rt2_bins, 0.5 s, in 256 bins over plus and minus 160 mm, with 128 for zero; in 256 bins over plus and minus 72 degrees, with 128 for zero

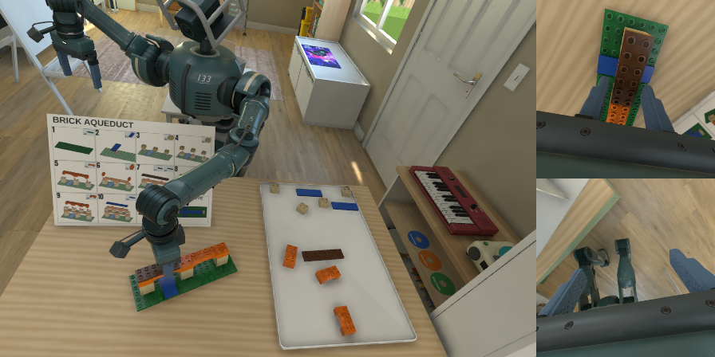R 359 -211 1075, 0 0 -100, 0 -100 0, 110. L 641 314 884, -1 -1 -100, -58 -82 1, 43. Base. Camera 923 599 1526, -72 -22 -66, -42 89 17

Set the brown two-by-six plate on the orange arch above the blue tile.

0 128 128 128 128 128 128 0 129 128 135 128 128 128 226 128 128 128
